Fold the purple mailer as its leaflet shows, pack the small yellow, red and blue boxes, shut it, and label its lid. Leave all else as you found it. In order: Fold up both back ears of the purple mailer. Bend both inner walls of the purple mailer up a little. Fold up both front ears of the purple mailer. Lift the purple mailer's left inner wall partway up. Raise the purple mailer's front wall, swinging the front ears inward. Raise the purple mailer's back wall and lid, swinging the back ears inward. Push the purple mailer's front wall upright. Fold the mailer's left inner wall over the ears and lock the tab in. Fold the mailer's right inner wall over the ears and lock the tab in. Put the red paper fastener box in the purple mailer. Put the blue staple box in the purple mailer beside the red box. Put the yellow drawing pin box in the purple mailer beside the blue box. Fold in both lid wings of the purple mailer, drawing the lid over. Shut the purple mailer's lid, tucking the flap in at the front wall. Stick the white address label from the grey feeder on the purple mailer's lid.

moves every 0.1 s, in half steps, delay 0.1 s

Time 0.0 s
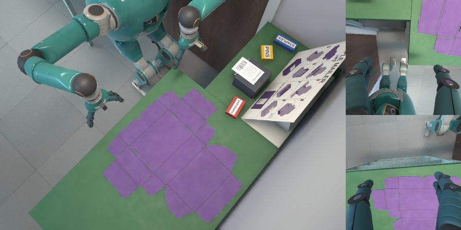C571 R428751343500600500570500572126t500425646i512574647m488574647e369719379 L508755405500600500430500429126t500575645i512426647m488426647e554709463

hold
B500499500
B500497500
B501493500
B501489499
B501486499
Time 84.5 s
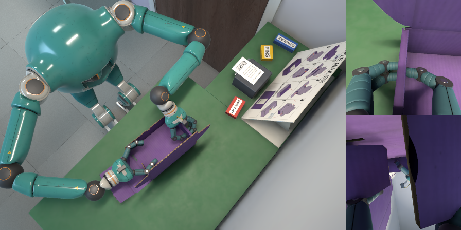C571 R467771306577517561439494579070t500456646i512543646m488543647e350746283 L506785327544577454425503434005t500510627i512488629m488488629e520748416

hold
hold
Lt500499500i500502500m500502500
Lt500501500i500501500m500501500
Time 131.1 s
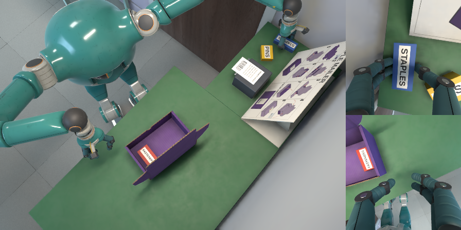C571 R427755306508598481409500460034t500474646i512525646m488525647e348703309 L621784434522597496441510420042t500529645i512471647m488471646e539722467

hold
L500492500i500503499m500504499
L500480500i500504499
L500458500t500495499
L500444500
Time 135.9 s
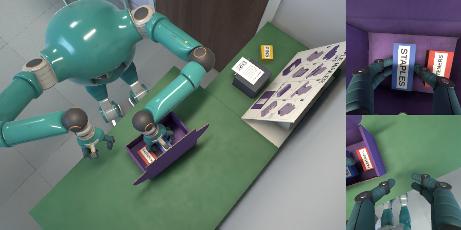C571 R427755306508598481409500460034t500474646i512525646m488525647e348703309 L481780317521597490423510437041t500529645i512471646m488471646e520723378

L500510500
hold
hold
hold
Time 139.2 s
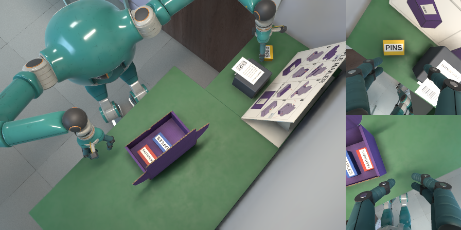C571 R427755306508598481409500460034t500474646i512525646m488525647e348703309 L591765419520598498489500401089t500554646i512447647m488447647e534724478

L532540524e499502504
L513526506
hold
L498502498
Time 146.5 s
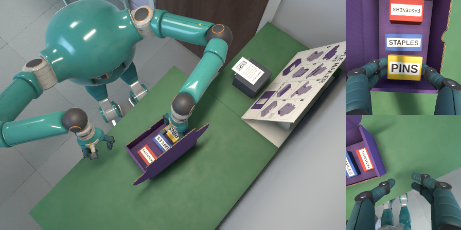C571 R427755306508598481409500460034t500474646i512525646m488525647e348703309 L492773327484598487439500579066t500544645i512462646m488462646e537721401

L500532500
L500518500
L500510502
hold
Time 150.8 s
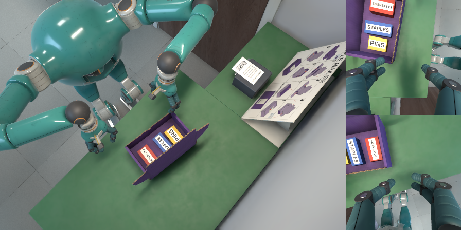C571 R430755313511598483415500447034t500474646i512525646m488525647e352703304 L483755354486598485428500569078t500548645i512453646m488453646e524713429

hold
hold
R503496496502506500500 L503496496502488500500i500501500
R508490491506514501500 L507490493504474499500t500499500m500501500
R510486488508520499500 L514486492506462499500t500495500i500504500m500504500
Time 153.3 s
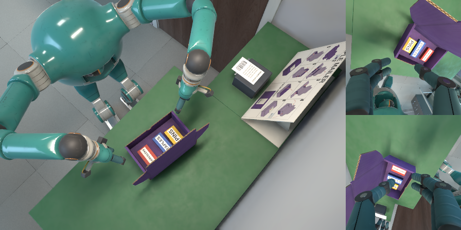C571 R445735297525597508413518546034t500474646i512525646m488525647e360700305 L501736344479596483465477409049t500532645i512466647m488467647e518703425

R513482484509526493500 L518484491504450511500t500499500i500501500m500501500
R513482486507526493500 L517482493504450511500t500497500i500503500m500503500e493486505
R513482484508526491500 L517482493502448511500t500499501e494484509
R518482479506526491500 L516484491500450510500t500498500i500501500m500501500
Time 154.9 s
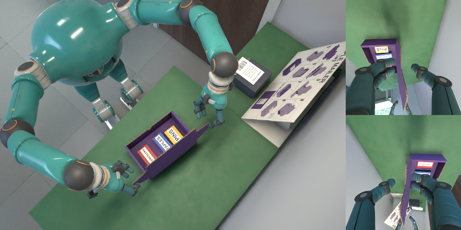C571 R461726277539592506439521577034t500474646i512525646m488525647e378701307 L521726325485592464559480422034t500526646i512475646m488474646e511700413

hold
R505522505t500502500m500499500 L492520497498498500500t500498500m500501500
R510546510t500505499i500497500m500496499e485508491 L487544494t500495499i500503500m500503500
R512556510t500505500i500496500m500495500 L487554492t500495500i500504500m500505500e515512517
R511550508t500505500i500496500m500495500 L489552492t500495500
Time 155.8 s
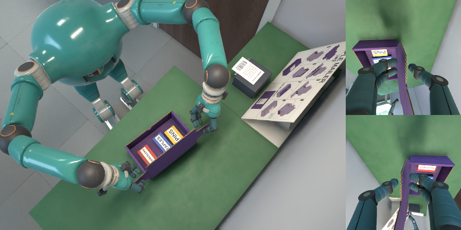C571 R464741279539592506439521577021t500481645i512520646m488518647e374705304 L518740322485592463560479423021t500519645i512480646m488481646e516704416

Rt500505500i500496500m500495500 L500500500t500496500i500504500m500505500
Rt500505500i500496500m500495500 Lt500496500i500504500m500505500
Rt500505500i500496500m500495500 L500500500t500496500i500504500m500505500
Rt500505500i500496500m500495500 Lt500495500i500504500m500505500
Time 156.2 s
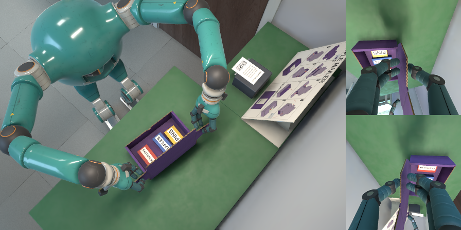C571 R464741279539592506439521577010t500487645i512515646m488513647e374705304 L518741322485592463560479423011t500513645i512485646m488486647e516704416

Rt500505500i500496500m500495500 Lt500495500i500504500m500505500
Rt500505500i500496500m500495500 Lt500495500i500504500m500505500
Rt500500499i500495500m500499500 Lt500501500i500504500m500505500
Rt500499500i500495500m500500499 Li500504501m500501500
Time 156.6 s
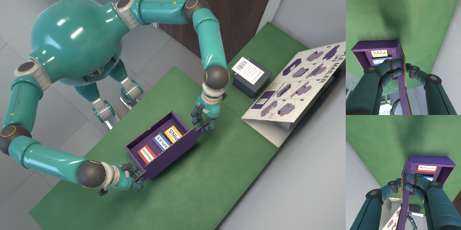C571 R464741279539592506439521577001t500492646i512511647m488509648e374705304 L518741322485592463560479423001t500509646i512489646m488492647e516704416

Rt500504498i500499499m500496498 Lt500497499i500501500m500502499
Rt500509497i500498499m500494498 Lt500492497i500501499m500503498
Rt500512495i500496497m500492497 Lt500489496i500503498m500505498
R500500502502502500500t500510496m500492497 L500500500500498500500t500490495i500505497m500506497
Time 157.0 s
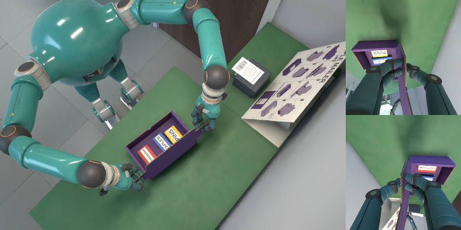C571 R464741279539592506439521577000t500492645i512510647m488508647e374705304 L518741322485592463560479423000t500509646i512490647m488493647e516704416

R497500506506512501500i500494497 L495500505501490504500t500491496m500507497
R492500509510522500500m500491497 L492500509502478511500
R491500515514530498500 L488500512501470516500
R491500519518536499500 L485500514503464519500
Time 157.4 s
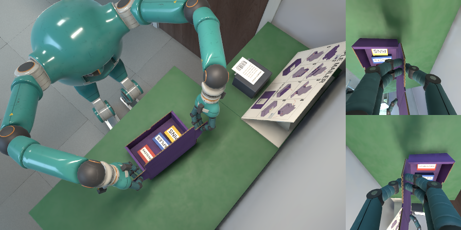C571 R463741281539592507448516584000t500493645i512510646m488509647e372704304 L517741324485592463569483430000t500508645i512491646m488492647e517704419

R490502521522540500500 L481500515504460521500
R492502523522542500500i500497499m500490495 L478502512506458521500
R496504526524542500500 L474502510506458523500
R499504528524542500500 L472504507506458523500i500502500m500510496e499490518
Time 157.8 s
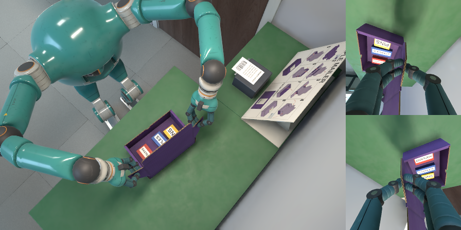C571 R461742285542591508477502597000t500493645i512508645m488509647e366704304 L513741327483590461589497454000t500508645i512493645m488491647e518703424

R501504529524542500500 L471504505506460523500e497488516
R503506529524540500500 L471506503506460523500
R505506527526540500500 L472506499506460525500i500504498m500507497
R508506526526540502500t500508497i500493498m500492497 L474508500508460524500
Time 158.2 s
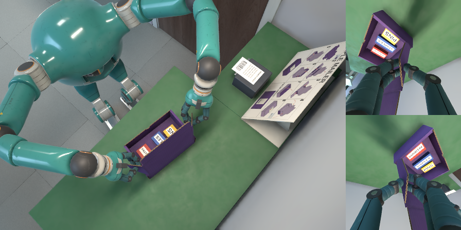C571 R460742290544589511508484598000t500493645i512511647m488507646e363703304 L508742329480589459598515484000t500507645i512490647m488494646e518701427

R508508524524538502500e497490506 L474508498508460524500i500507497m500506498
R508510524524536502500i500491496m500493497 L474510498506462523500
R506512525520534499500 L474512500504468521500i500510496m500505498
R504514525515528496500 L473514501502474514500
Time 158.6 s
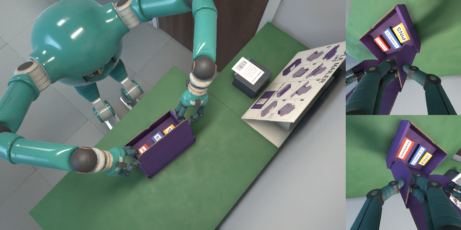C571 R461743294546588513533470589000t500494645i512513648m488507646e362701305 L505743329478588457595529511000t500507644i512488648m488494646e518700429

R495520528504518490500 L474520510493482505500t500493498i500510495e513510531
R488528532493508484500e450516493 L471528517482490497500e522524547
R484536536483500479500e439528489 L470536523473498489500e524530559
R482544535478496476500t500506498m500494498e435536491 L471544525471504483500
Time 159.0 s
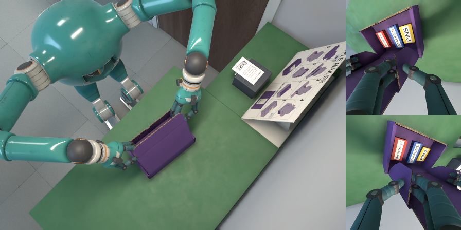C571 R459747299557582504544465583000t500494644i512514649m488507646e349703304 L500746332484582446591534524000t500506644i512486648m488494646e522704440

R482552533474494473500 L471552525469508480500t500495499
R483556529474492475500 L474556522469510480500
R488556524474488477500 L481556517471512479500
R490554521473486481500t500504499i500488494 L483554513474512477500
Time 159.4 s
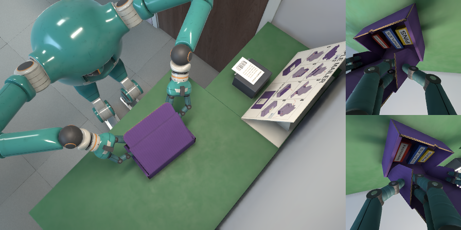C571 R454756304572569490536476590000t500495644i512515649m488507646e337710304 L495755338493568427596523513000t500506644i512486648m488494646e524709452

R491548517474488485500 L486550510479512478500t500496500i500513494m500505498
R494542513475490490500 L488542508485510479500
R499532508481492493500 L491530505489510484500
R501520504488494498500 L492518499494508489500
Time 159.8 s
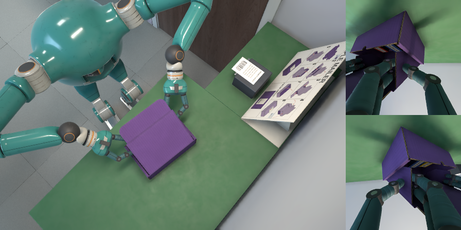C571 R452764306580557481529491595000t500494644i512515649m488507646e333715303 L494763341500557418600508505000t500506644i512486648m488493646e526715456

R502506502495494503500 L496506497503506496500
R504496501503494509500 L499496494508506499500
R507486497508494512500 L499484492511506504500
R507480495510494512500i500487494e511470508 L502480490515506507500
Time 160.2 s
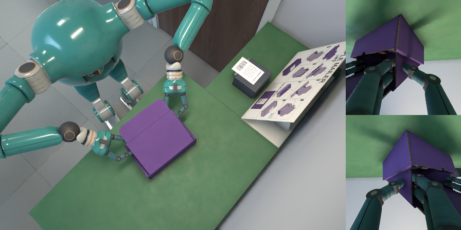C571 R452763306579559482527493596000t500494644i512514648m488507646e333714304 L494763341499558418600505503000t500506645i512486648m488493646e526713456

R506486499e509478506 L499486492
hold
hold
Rt500504499i500491495m500496498 Lt500497499i500509496m500503499
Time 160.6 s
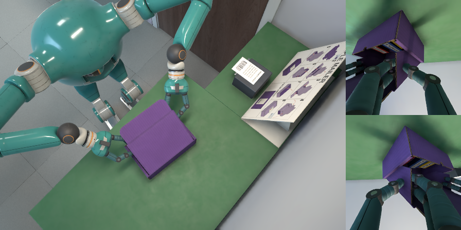C571 R452761306577562485526491596000t500494644i512514648m488507646e334711304 L495760341497562421600508502000t500507645i512486648m488493646e525711455

R503502505t500501500i500497499m500499500 L492502499t500499500i500503499m500501500
R495500517t500499500i500501500m500501500 L484500509t500501500i500499500m500499500
R483494529 L474494522
R472488542t500498500i500501499m500502500 L466488535t500502500i500498499m500498499
R467486541t500501500i500500499m500501500 L466484543502504498500t500499500i500500499m500499500
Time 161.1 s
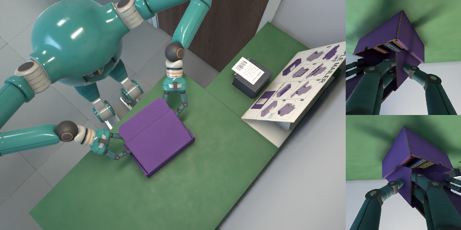C571 R449760309577562485526491596003t500491645i512516649m488508647e330712306 L491759344496562421600508502004t500509645i512485649m488492647e525712458

R453490512500498502500t500496500i500505499m500506500 L484476544507508495500t500504499i500495499m500494500
R443494478502498502500t500495500i500503499 L505468543511514494500t500505499i500497499e494510544
R447496452506500501500t500487500i500508498m500512499 L518460546514518490500t500507500i500499498m500494499e494514546
R460494438510500504500t500494500i500493496m500499497 L526456551518520489500t500504501i500510497m500503498e493512541
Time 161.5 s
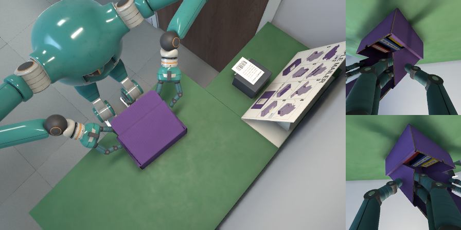C571 R440757311577562488524489596025t500487645i512533650m488525650e319715310 L488753353492566425600505494024t500513644i512467650m488477649e524713466

R482496428515502507500t500489500i500487495m500494495 L525446545520522487500i500523494m500512496e494502523
R500496417521502508500t500501500i500501498m500487496 L524434535521524485500i500506498m500513496e497494504
R494502509496498499500t500501500i500492499m500481497 L501514496497496504500t500498499i500492496m500517495e501504504
Rt500495501i500480502m500475500 L501544496490490508500
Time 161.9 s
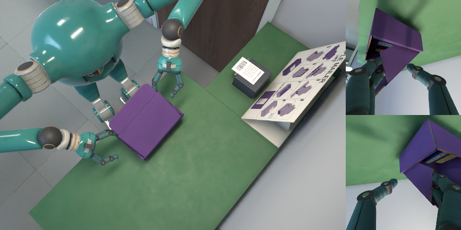C571 R441755303576565493527479594066t500479645i512565645m488559646e321714309 L488743357491573432599500486042t500516645i512449650m488465650e524711465

R485500516495494495500t500484501i500480501m500485500 Lt500498499i500491498m500513497
R497502493t500482500i500486500m500494500 Lt500498500i500495499m500510498
Ri500485500m500493500 Lt500498500
Ri500484499m500492499 Lt500491496i500507500m500519495
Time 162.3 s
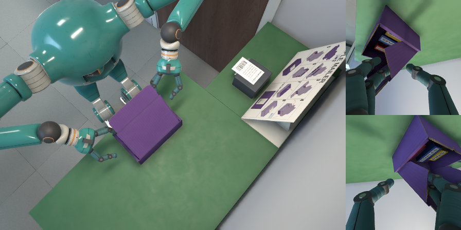C571 R439755308577563491524484596063t500466646i512548646m488543647e319715310 L487749357490570430599503489040t500514645i512444647m488470649e524712466

Ri500483499m500491499 Lt500481490i500517501m500527491
Rt500499500i500482499m500491499 Lt500474484i500526500m500535486
Ri500481499m500491499 Lt500480488
Ri500479498m500490499 Lt500486493i500518497m500536485
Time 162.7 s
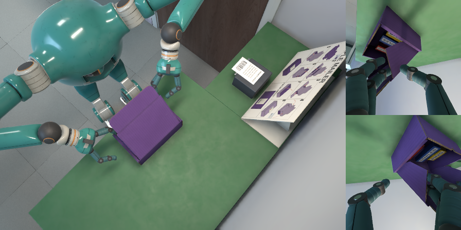C571 R440755309578563491524483596065t500462645i512546647m488542647e319715310 L487749356489570430599503488007t500493634i512462648m488477648e524712466

Ri500477498m500489499 Lt500493500i500514497m500535486
Ri500475497m500488498 L513496506t500498503i500510497m500532487
Ri500474497m500488498 Lt500530515i500496501m500505498
Ri500474496m500488498 Lt500531513i500520500m500505497
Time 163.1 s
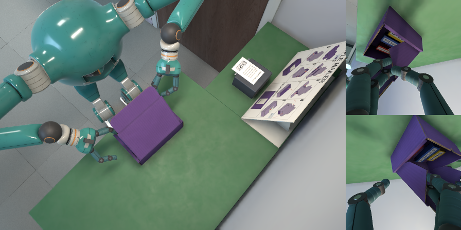C571 R440755309578563491524483595064t500462645i512545647m488540647e320715310 L486749356489570430599503488000t500485633i512470646m488482649e524712466

R490504488i500473496m500488498 Lt500533512i500523499m500506496
Ri500474495 Lt500515504i500530497m500513495
Ri500474495 Lt500507503i500532495m500515494
Ri500473495 Lt500499500i500534493m500516493
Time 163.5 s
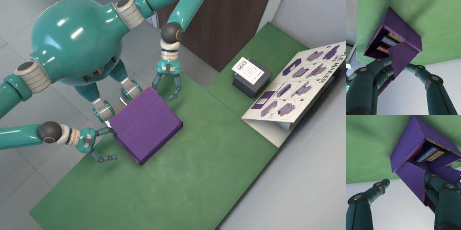C571 R440755309578562491524483596060t500462645i512541647m488537647e320715310 L486749356489570430599504488028t500518647i512469650m488477650e524712466

Lt500498498i500536491m500516492
Ri500472494 Li500537489m500517491
Li500538487m500517490
Ri500471494 Li500539486m500517490
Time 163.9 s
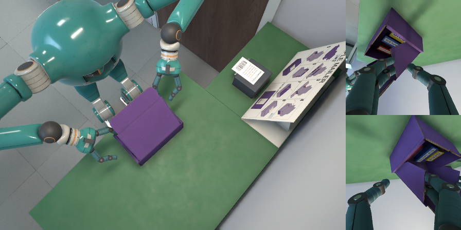C571 R440755309578562491524483596060t500462645i512541647m488537647e320715310 L486749356488571430599504488022t500516646i512474650m488480650e524712465

Li500539484m500517489
Ri500470493 Li500539483
Ri500469493 Li500540482m500516488
Ri500468493 Li500540482
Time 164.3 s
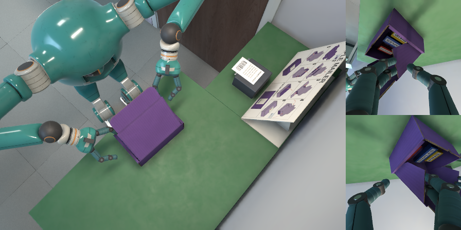C571 R440755309578562491524483595060t500462645i512541647m488537647e320715310 L486749356488571430599505488018t500516645i512478648m488484648e524712465

Rm500491498 Li500540482m500515489
Ri500467492 Li500540481
R488506486t500499500m500492499 Lt500503501i500537482m500511490
R494504499i500466492 L517500509t500511501i500528485m500502491
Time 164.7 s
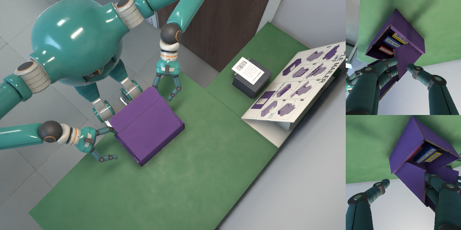C571 R440755310578562491525483595060t500462645i512541647m488537646e320715309 L485749356488571430599505488016t500517645i512480648m488486647e524712465

R503500517t500497500i500468492m500495499 L512500510t500505500i500533482m500507490
R498494524t500497500 L508500512t500508500i500523486m500498494
R486490524t500499500i500473492 L506500511t500508500i500516488m500490500
R473488516t500496500i500480494m500509501 L501498518t500508500i500511490m500483507
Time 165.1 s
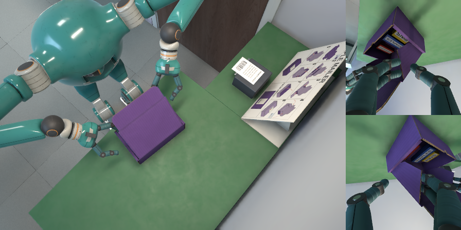C571 R441754315577563491525483595056t500459645i512532646m488532646e321714309 L485749357489570429599504488023t500526646i512486645m488486639e524712466

R464488506i500483494m500510501 L495496530i500509491m500485507
R475490506i500503500m500509501 L490494523i500484506m500490506
Ri500510502m500505500 L494498509i500476510
R498500500i500519505e500508498 L500500502i500477509
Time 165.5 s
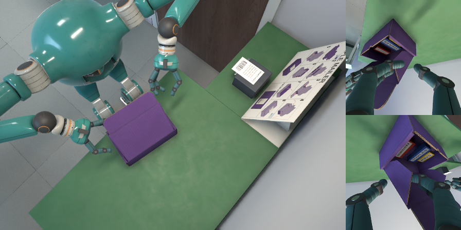C571 R435752316577563491524484596057t500456645i512520642m488542647e316716312 L484748361490570430599503488036t500531646i512485643m488470646e523713470

Ri500521504 Li500485504
Ri500518503
hold
Rt500499500i500506500m500501500 Lt500497500i500502500m500503500
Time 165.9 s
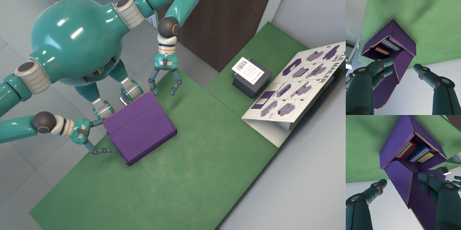C571 R435752316577563491524484596068t500456645i512539646m488543647e316717311 L484748361490570430599503488044t500531646i512471646m488470647e523713470

R502500500t500497500i500505500m500503500 Lt500496499
R502498500t500498500i500503500m500502500 L502502498t500498500i500501500m500502500
Rt500495500i500506500m500506500 Lt500496500i500502500m500502500
Lt500488497i500508498m500509498
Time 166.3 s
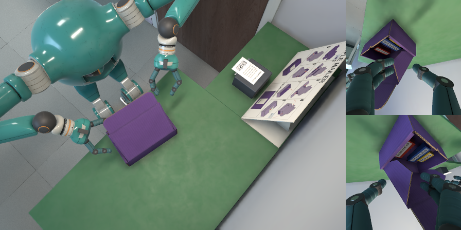C571 R435752316577563491524484596074t500454645i512545646m488545647e316717311 L485748361490570430599503488038t500528645i512473646m488472647e523713470

Rm500504500 Lt500498500i500501500m500501500
Rt500498500 Lt500491498i500507499m500508499
Lt500504501i500499501m500499501
Rt500498500i500502500m500501500 Lt500501501i500501501m500501501
Rt500497500i500504500m500503500 Li500500501
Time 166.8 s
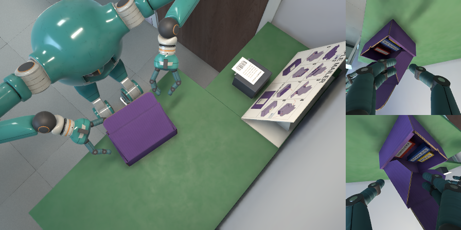C571 R435752316577563491524484596081t500450645i512549646m488549647e316717311 L485748361490570430599503488026t500521644i512478646m488478646e523713470

Rt500497500i500503500
Lm500501500
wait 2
Rt500499500i500501500m500502500 Lt500498500i500503500m500503500
Rt500497500i500504500m500504500 Lt500496499i500503499m500503499
Lt500499500i500502500m500502500
Lt500496499i500503499m500504499
Ri500501500m500501500 Lt500500501i500500501m500501500
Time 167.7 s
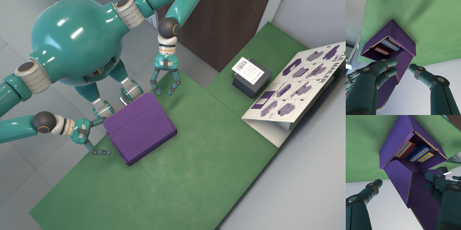C571 R435752316577563491524484596093t500445645i512555646m488555647e316717311 L485748361490570430599503488022t500520645i512481646m488481646e523713470

hold
Rt500498500i500501500m500501500 Lt500499500i500501500m500501500
Rt500496500i500503500m500503500 Lt500497499i500503499m500502500
Lt500498500i500502500m500501501
Rt500498500 Lt500497499i500503499m500502499
Rt500499500i500502500m500502500 Lt500499500i500501500m500501500
Rt500498500i500503500m500503500 Lt500497499i500503499m500503499
Rm500502500 Lt500491497i500507498m500507498
Lt500501500i500499500m500500501
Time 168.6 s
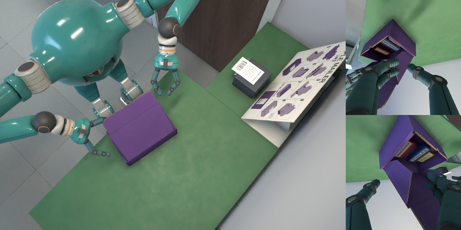C571 R435752316577563491524484596103t500440646i512559647m488559647e316717311 L485748361490570430599503488012t500515644i512485646m488486646e523713470

Lt500495499i500504499m500504499
Lt500504502i500498501m500497501
hold
hold
Li500499501 B497500499
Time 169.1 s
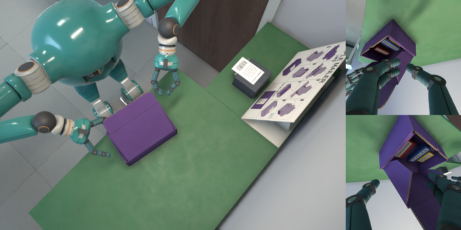C571 R435752316577563491524484596103t500439646i512560647m488559647e316717311 L485748361490570430599503488013t500516645i512486646m488485646e523713470

B486501495
B471502488
R495496507 B459503484
B456503483
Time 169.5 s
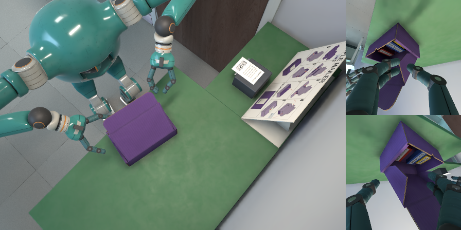C571 R426752324577563489527484595103t500439646i512560647m488559647e306717322 L476748367487570430599503485014t500516645i512485647m488485646e518713475

B462502485
B477501491
hold
L505504493
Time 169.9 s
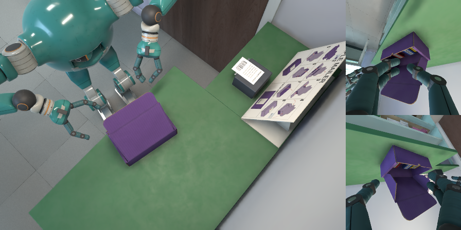C571 R416751333577563486530484594103t500439646i512560647m488559647e296717334 L467748375486570430598502482014t500516645i512485647m488485646e513713480

hold
hold
hold
hold
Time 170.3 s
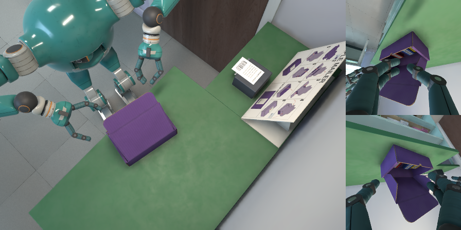C571 R417752332577563487529484594103t500439646i512560647m488559647e297717334 L468748374486570430598503482014t500516645i512485647m488485646e513713480

hold
R495500473508500501500t500501500i500499500 L501478494505506497500m500501500
R487500445518500501500t500502500i500497500m500498500 L502450486510514492500m500499500
R484502416526500502500t500505500 L502426478516520489500t500497499i500503499m500502500e500474441
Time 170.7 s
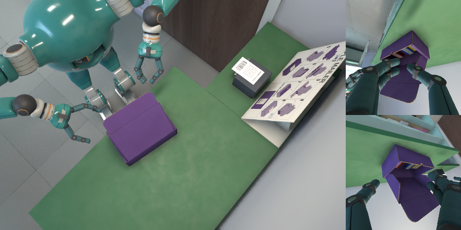C571 R416752328576564489529480593103t500440646i512560647m488559647e297717334 L469745373485572432598501479014t500516645i512485647m488485646e513713479

R488504394534500504500t500503500i500497500m500498500 L500410474521526485500t500498500i500502500e498470418
R515504393538500505500t500504501i500496501m500497501 L499406469523530484500t500496499i500503499m500503499
R545504402538500505500t500511501i500490501m500490501 L494408464521530483500t500499501i500501501m500502501
R570506415538502505500t500500501i500499500m500499500 L480430452521530483500t500497499i500502499m500502499
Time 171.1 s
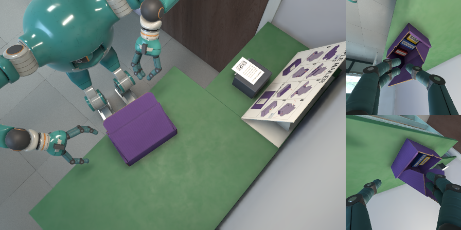C571 R418753305574567509530455584092t500446646i512554647m488555647e306717328 L468723366481585450590495457009t500513645i512487646m488487646e510703458

R584506423536502504500t500508500i500493500m500493500 L464456437523530484500t500500501i500501501m500501501
R593508433534502504500t500497499i500501499m500500499e632508454 L450480424523530484500
R597510446534502504500t500502500i500496500m500497500e638514465 L443496419521528485500t500501501i500499501m500499501
R599514477536502504500t500512499i500488500m500489500e634522477 L441502417519526485500i500501500m500501500
